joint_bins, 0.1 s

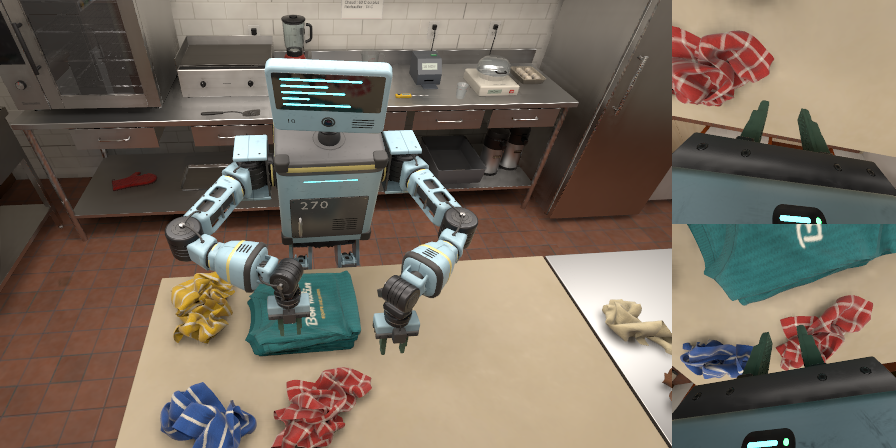R joints 101 35 -90 101 81 -87 66, 492 -151 1001, 11 0 -99, 0 100 0, 36. L joints 103 20 -88 71 -97 87 -129, 589 121 1020, 11 0 -99, 0 100 0, 42. Torso joints 490. Base. Camera 1165 -128 2004, -74 11 -67, 12 99 3

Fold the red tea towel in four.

128 124 129 115 126 130 118 83 128 123 127 124 125 126 130 96 128 128 128 128
